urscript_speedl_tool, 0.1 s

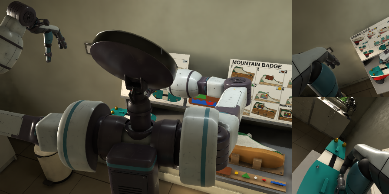R -137 1006 1357, 1 100 1, -87 0 49, 4, tips 25 41 134, 27 74 136, 9 56 88. L -478 534 1241, 0 100 0, -24 0 -97, 119, tips 21 14 152, 30 -130 154, 6 -130 154. Base. Camera 1216, -6 56 83, 99 10 0

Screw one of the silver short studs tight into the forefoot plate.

speedl(in_tool([0.000, 0.000, 0.000, 0.00, 0.00, 0.00]), a=5) # right
rq_move(236) # right
set_thumb([-0.011, -0.012, -0.001]) # right
set_index([0.009, 0.002, -0.001]) # right
set_middle([0.000, 0.000, 0.000]) # right
speedl(in_tool([0.000, 0.000, 0.000, 0.00, 0.00, 0.00]), a=5) # left
rq_move(0) # left
set_thumb([0.000, 0.000, 0.000]) # left
set_index([0.000, 0.000, 0.000]) # left
set_middle([0.000, 0.000, 0.000]) # left
set_base([0.000, 0.000, 0.00])
